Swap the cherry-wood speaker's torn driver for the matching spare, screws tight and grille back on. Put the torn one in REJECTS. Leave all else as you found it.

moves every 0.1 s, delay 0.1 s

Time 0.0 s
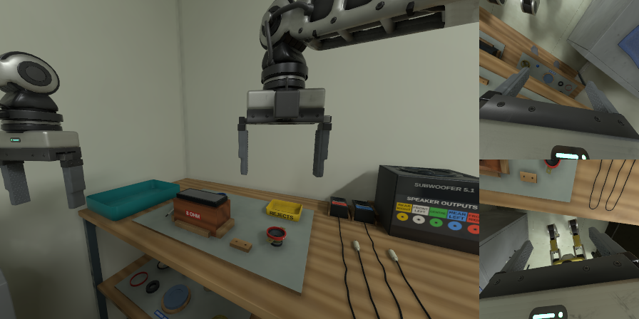C508 R517515318500600500599500488110e558479263 L413530321500600500401500512110e394492253 E507508

hold
E498510
E492535
E486568
E480593
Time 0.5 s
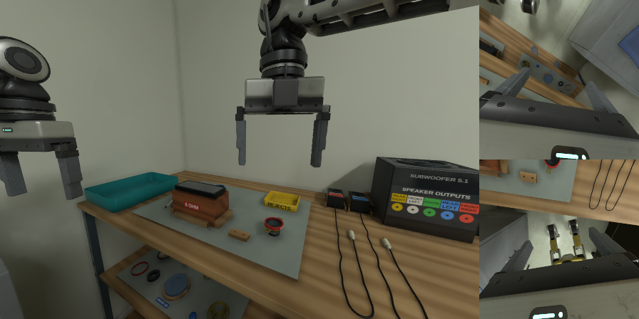C513 R515513319500600500599500490110e558478264 L411528319500600500401500510110e394490251 E506513

E478602
E481589
E488559
hold
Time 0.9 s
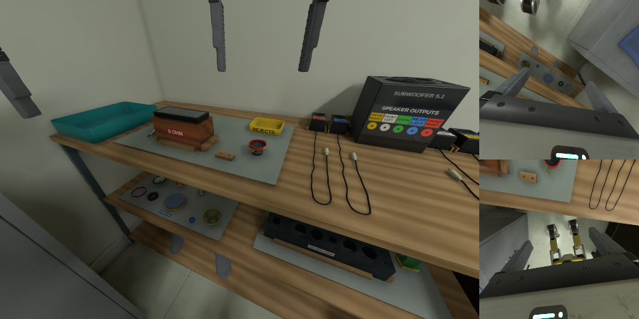C536 R507505321500600500600500498110e555469270 L404520313500600500400500502110e392482244 E501536

hold
hold
hold
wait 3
R500497500 L500497500
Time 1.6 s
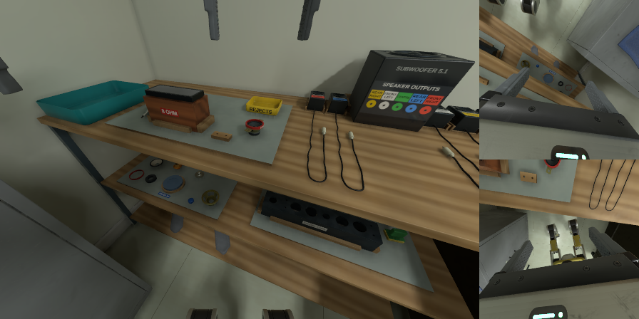C540 R506504322500600500600500500110e554468271 L403519312500600500400500501110e392480243 E500540

R500492500e500492500 L500492500e500492500
R500486500e501484500 L500486500e499485500
R500481500e501479500 L500481500e499480500
R500476500e499479500 L500477500e501478500
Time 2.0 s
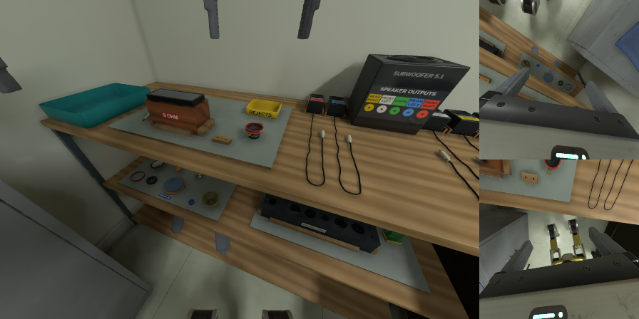C540 R506504322500600500600500500110e554468271 L403519312500600500400500501110e392480243 E500540

R500473500e498479500 L500473500e502477501
R500476500e499479500 L500476500e501478500
R500478500e500479500 L500478500e501478500
R500479500e500479500 L500479500e500479500
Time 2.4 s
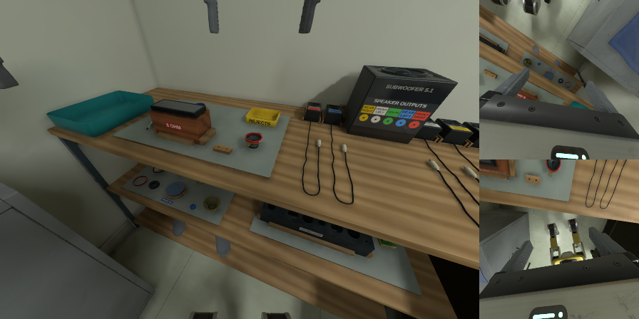C540 R506502322500600500600500500110e553469272 L403517312500600500400500501110e392481243 E500540

R500479500e500479500 L500479500e500479500
R500481500e500479500 L500481500e499480500
R500481500e500480500 L500481500e500480500
R500480500e500480500 L500480500e500480500
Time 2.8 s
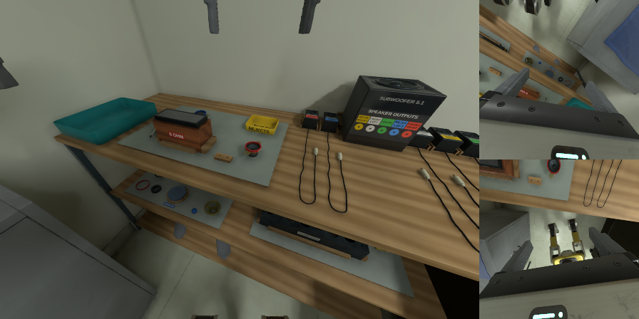C540 R506502322500600500600500500110e553469272 L403517312500600500400500501110e392481243 E500540

R500480500e500480500 L500480500e500480500
R500481500e500480500 L500481500e500480500
R500481500e500480500 L500481500e500480500
R500479500e500480500 L500479500e500480500
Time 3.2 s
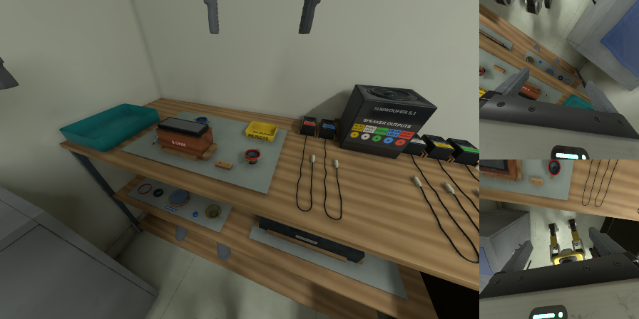C540 R506502322500600500600500500110e553469272 L403517312500600500400500501110e392481243 E500540

R500480500e500480500 L500480500e500480500
R500482500e501480500 L500482500e499481500
R500486500e502480500 L500485500e498482499
R500490500e502484500 L500490500e498486499
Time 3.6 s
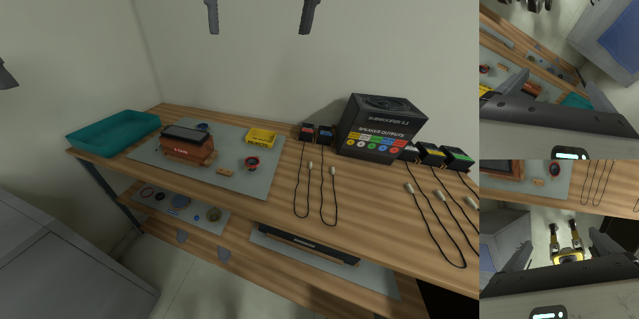C540 R506503322500600500600500500110e554469271 L403518312500600500400500501110e392481243 E500540

R500496500
hold
hold
hold
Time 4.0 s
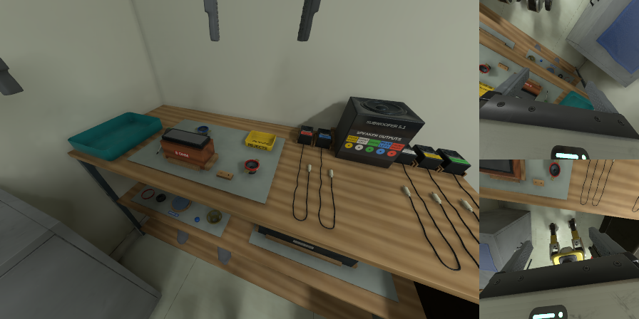C540 R506504322500600500600500500110e554468271 L403519312500600500400500501110e392480243 E500540

hold
B500500501
B500500506
B500500515
B500500526
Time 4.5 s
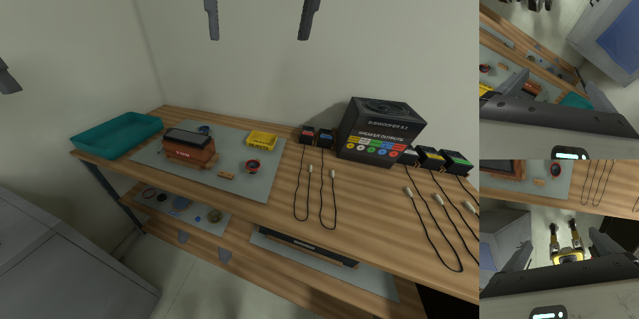C540 R506504322500600500600500500110e554468271 L403519312499600500400499501110e392480243 E500540

L499500499 B500500537
R499500500 B500500546
B500500554
R499500500 B500500561
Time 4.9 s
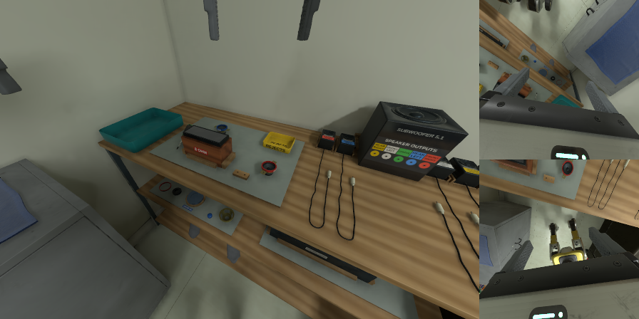C540 R506504322500600500600500500110e554468271 L402519312500600500400500501110e392480243 E500540

L499500499 B500500567
B500500572
B500500576
B500500579
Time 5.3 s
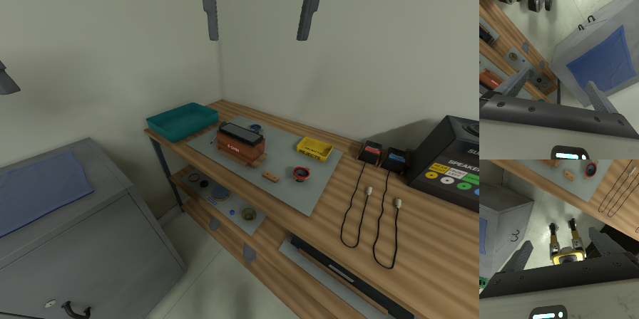C540 R506504322500600500600500500110e555468270 L402519312500600500400500501110e392481246 E500540

B500500580
B500500579
B500500576
B500500573
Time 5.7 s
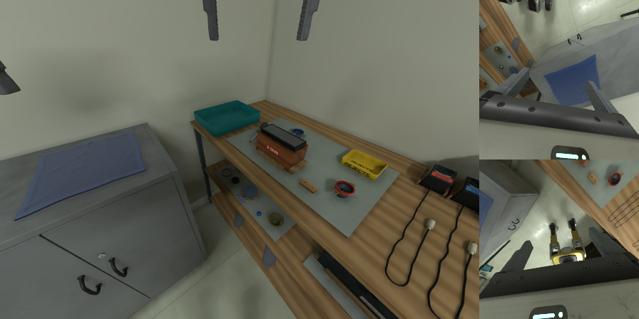C540 R506504322500600500600500500110e555468270 L402519312500600500400500501110e392481246 E500540

B500500569
B500500563
B500500556
B500500548
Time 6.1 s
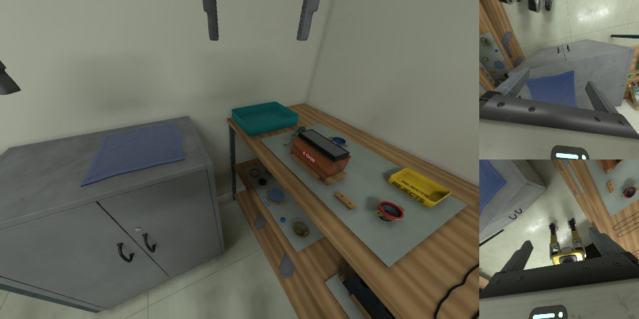C540 R506504322500600500600500500110e554468272 L402519312500600500400500501110e392481242 E500540

L501500501 B500500539
B500500529
B500500519
R501500500 B500500508
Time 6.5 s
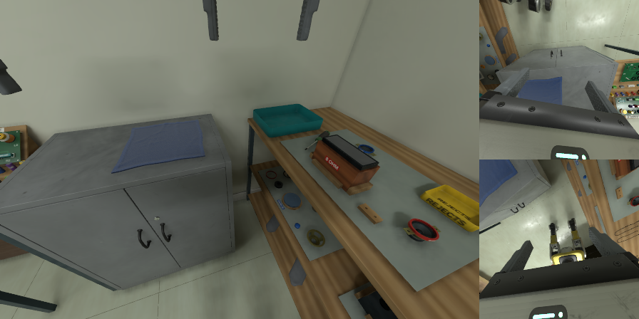C540 R506504322500600500600500500110e554468272 L402519312500600500400500501110e392480243 E500540

L501499501 B505500501
B516500499
R501500502 B529500500
B541500500
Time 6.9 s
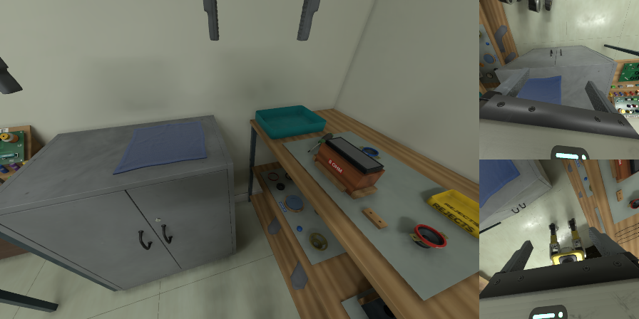C539 R506504322500600500600500500110e554468271 L403518312500600500400500501110e392480242 E500540

B550500500
B557500500
B562500500
B563500500
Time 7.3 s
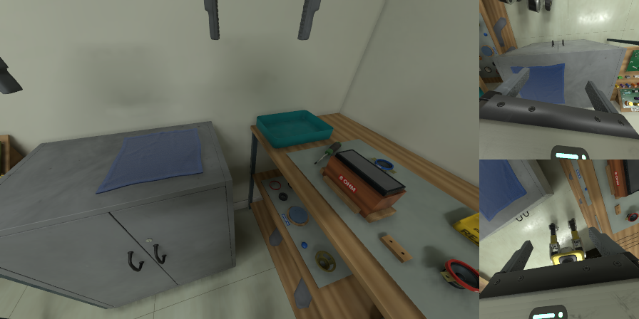C540 R506504322500600500600500500110e554468268 L403519312500600500400500501110e392480240 E500540

B562500500
L500500499 B558500500
B551500500
B541500500
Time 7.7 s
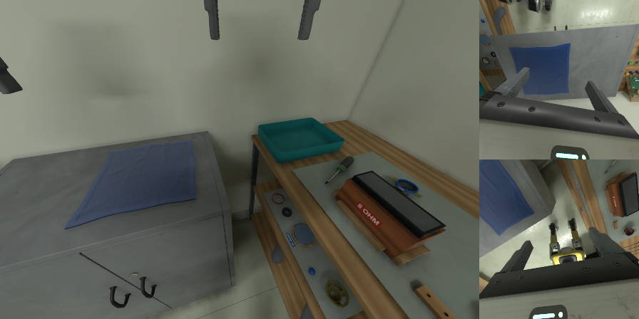C540 R506504322500600500600500500110e554468268 L403519312500600500400500501110e392480240 E500540

B530500500
B518500500
B506500499
B500500493
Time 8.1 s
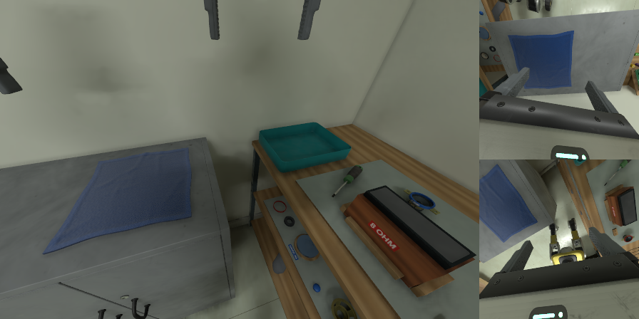C540 R506504322500600500600500500110e554468271 L403519312500600500400500501110e392480242 E500540

B499500483
B500500473
L501501502 B500500464
L501500501 B500500454
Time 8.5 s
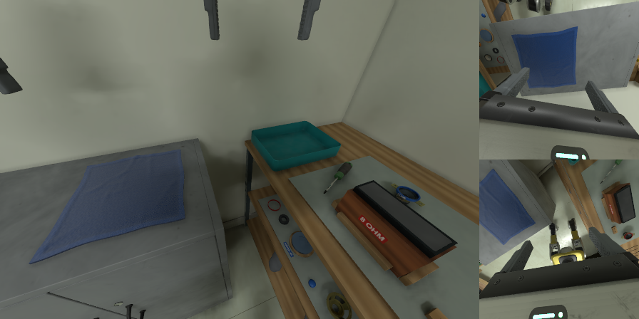C540 R506504322500600500600500500110e553468272 L403519312500600500400500501110e392480241 E500540

R501500499 B500500446
B501500439
L501500501 B501500433
B500500428
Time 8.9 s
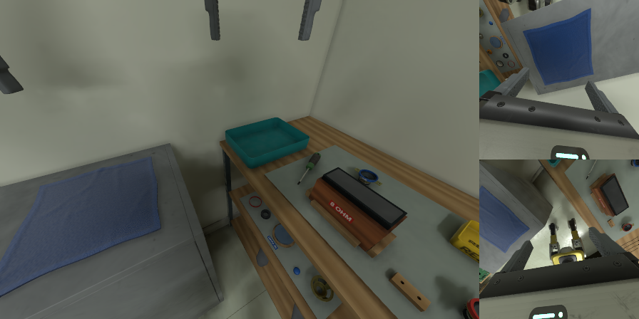C540 R506504322500600500600500500110e553468273 L403519313500600500400500501110e392480240 E500540

R501500500 B500500424
B500500422
B500500421
B500500421
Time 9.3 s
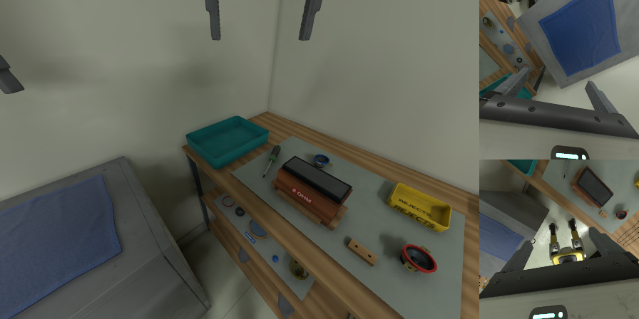C540 R507504322500600500600500500110e553468273 L403519313500600500400500501110e392480240 E500540

B500500422
B500500426
B500500431
B500500436
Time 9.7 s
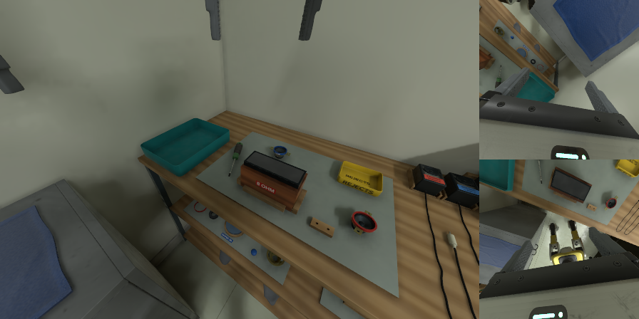C540 R507504322500600500600500500110e553468273 L403519313499600500400499501110e392480240 E500540

B500500442
B500500450
R499500500 B500500459
L499500499 B500500469
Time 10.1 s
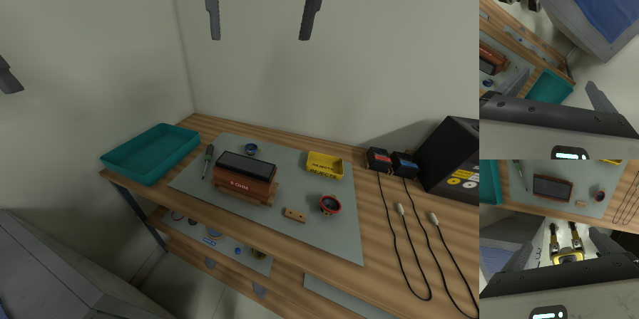C540 R507504322500600500600500500110e554468272 L403519313499600500400499501110e392480242 E500540

B500500479
B500500489
R499500500 L499500499
hold
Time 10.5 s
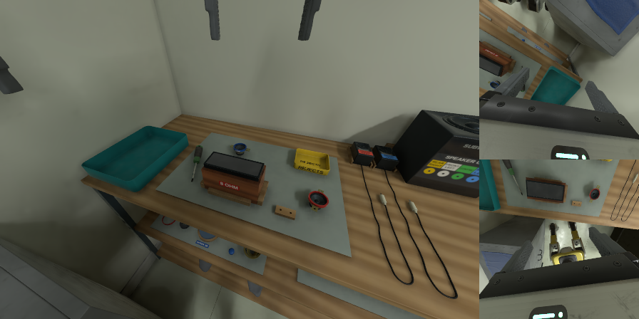C540 R506504322500600500600500500110e554468272 L403519312499600500400499501110e392480243 E500540

hold
hold
R500500500
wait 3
L499501502
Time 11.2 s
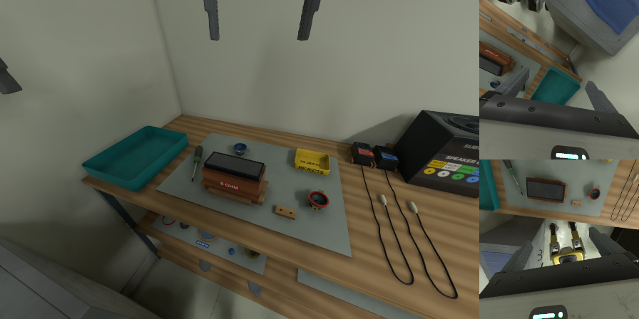C540 R506504322500600500600500500110e554468272 L403519312500600500400500501110e392480243 E500540

L498503504502500500500
L497506507503500500500
L496508510504499500500
L495510513505499500500
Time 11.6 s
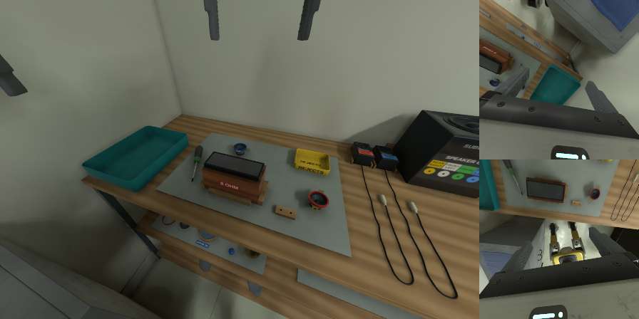C540 R506504322500600500600500500110e554468272 L402520314500600502400500501110e391481243 E500540

L494512516506499500500
L493515519507500500500
L492516521509500500500
L491517523510499500500
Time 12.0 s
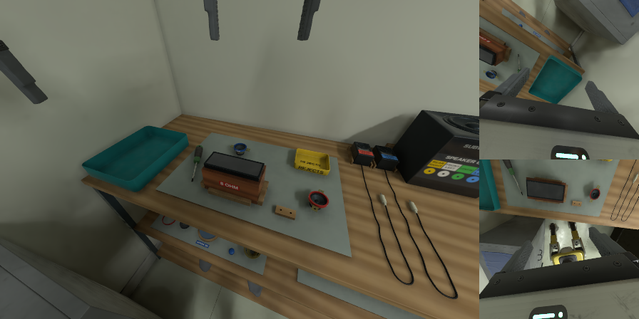C540 R506504322500600500600500500110e554468272 L399526322500599513400500500110e389484244 E500540

L490518525511499500500
L490520528512500500500
L490521529513501500500
L490521529514501500500
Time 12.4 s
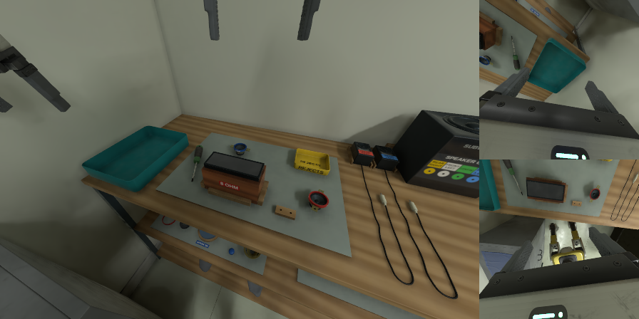C540 R506504322500600500600500500110e554468272 L395533332499596527400500499110e385489246 E500540

L491520530516501500500
L492521530517501500500
L493520530517502499500
L496519529518504499500
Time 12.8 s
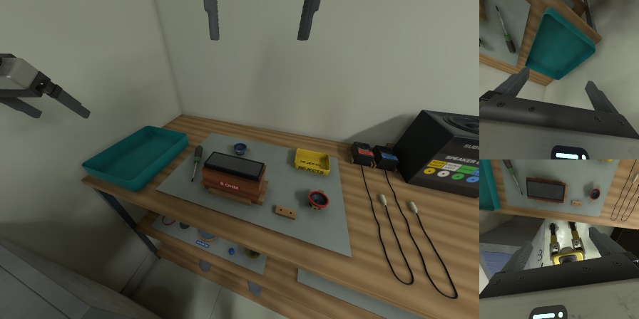C540 R506504322500600500600500500110e554468272 L391544347500586551400500501110e381496247 E500540

L498518528519504499500
L501517525519504499500
L504515522520506498500
L506513519521507497500
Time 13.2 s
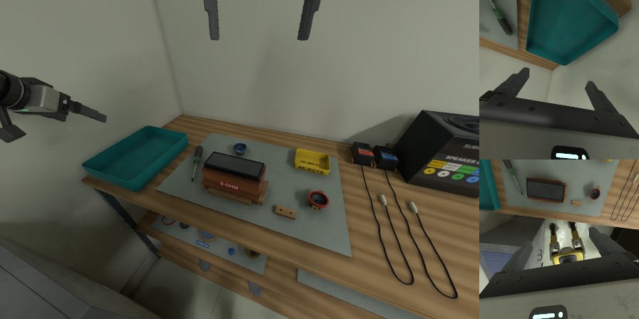C540 R506504322500600500600500500110e554468272 L390551357505571570400500507110e376506247 E500540

L509510515522507497500e492524495
L511506510523508497500e493524493
L512501505525509498500e493527492
L511496500526509499500e493530489
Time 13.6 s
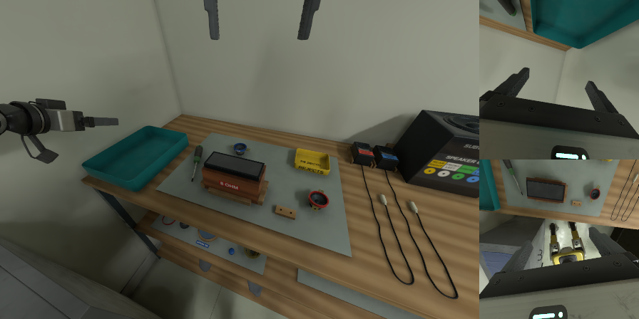C540 R506504322500600500600500500110e554468272 L395555364518541590402500520110e372516245 E500540

L509491495528510502500
L503485491532509508500
L497479487536508516500
L493478486537505523500
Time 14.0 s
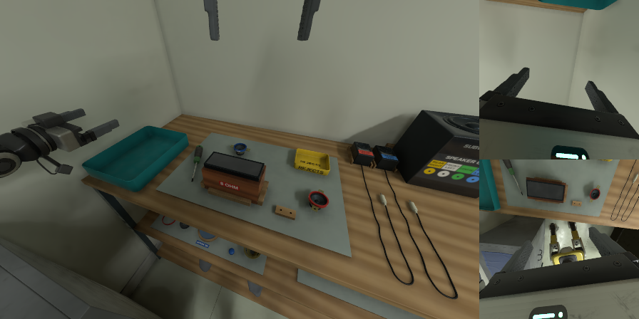C540 R506504322500600500600500500110e554468272 L397550361530500595407480530110e370530240 E500540

L494483489535502527500
L499488493532500529500
L507494496529500529500
L515499497527501528500
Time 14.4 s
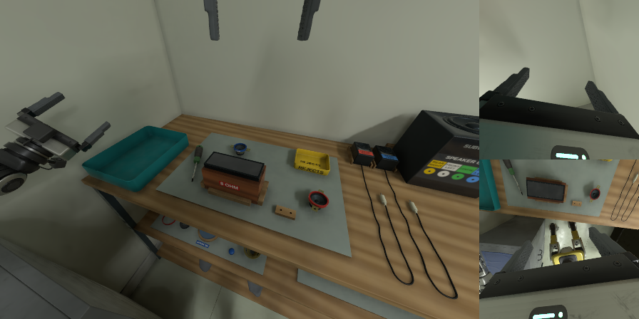C540 R506504322500600500600500500110e554468272 L395544357539470587423438514110e371546238 E500540

L524502499526502527500e509525518
L532505500526503527500e510521522
L539507501526504526500e512519525
L544509502525505526500e514517528
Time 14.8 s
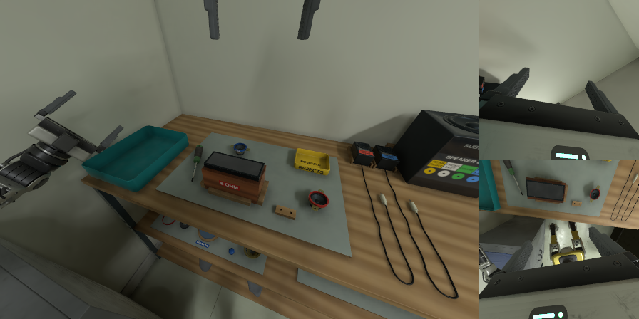C540 R506504322500600500600500500110e554468272 L405544356557458571455412484110e375558246 E500540

L548510502525507526500e515513531
L551511500526509525500e515508533
L552511499526510524500e516505533
L551512499525511524500e516500533
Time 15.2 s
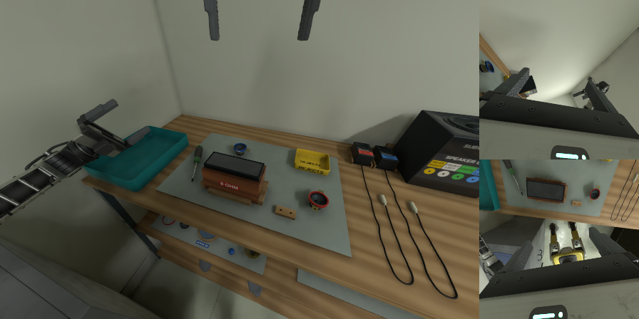C540 R506504322500600500600500500110e554468272 L429550357582462544489416447110e382564259 E500540

L549513498524512524500e517496533
L545513496524513523500e517493532
L541513495523514522500e517490531
L537513496522514521500e516487528
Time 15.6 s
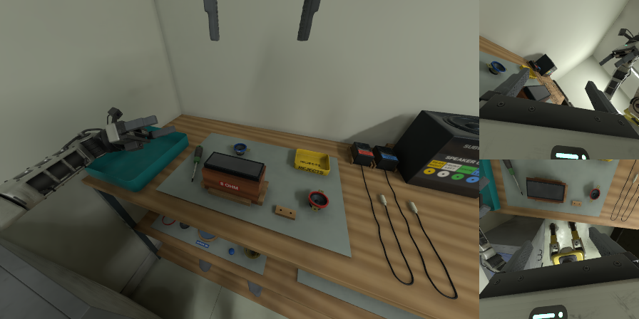C540 R506504322500600500600500500110e554468272 L450555356597483516502440420110e389563274 E500540

L532512496521515520500e517485528
L526511496520515520500e517484525
L521510497519514519500e516483522
L516510498517513518500e515482521
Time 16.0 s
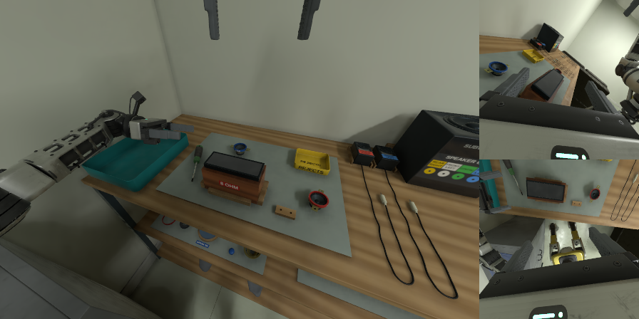C540 R506504322500600500600500500110e554468271 L461560354600508495498464407110e397557286 E500540

L511509499516513517500e514481518
L507506500514512515500e513482515
L505505500512511514500e512482513
L503504500511510513500
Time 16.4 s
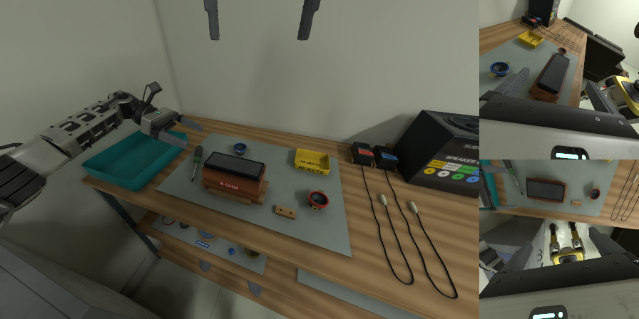C540 R506504322500600500600500500110e554468272 L467564354590539480483488402110e403549294 E500540

L500502501510509512500
L499501502508508511500
L499500502507507509500
L498500502505506507500
